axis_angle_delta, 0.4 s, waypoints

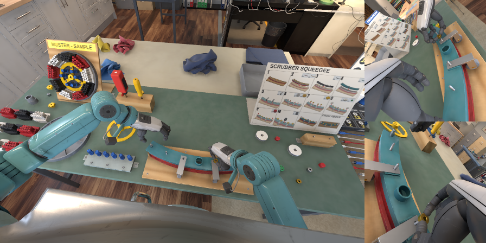R 330 -91 81, 1 2 -100, 82 57 2, 4, tips 18 32 106, 18 60 108, 6 44 65. L 364 153 143, 0 0 -100, -34 94 0, 62, tips 15 -8 125, 23 -85 126, 7 -85 126. Base. Camera 101 10 652, 57 8 -82, 14 -99 0

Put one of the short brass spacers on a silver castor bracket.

right position: 0.0 0.0 -0.8; rotation: 0.02 -1.00 0.00 0.4; gripper: 0.1; thumb: -0.1 0.1 -0.1; index: 0.1 -0.5 -0.2; middle: 0.0 0.1 -0.1
left position: 0.0 0.1 0.0; thumb: 0.0 0.0 0.0; index: 0.0 0.0 0.0; middle: 0.0 0.0 0.0
base: 0.0 0.0 0.0
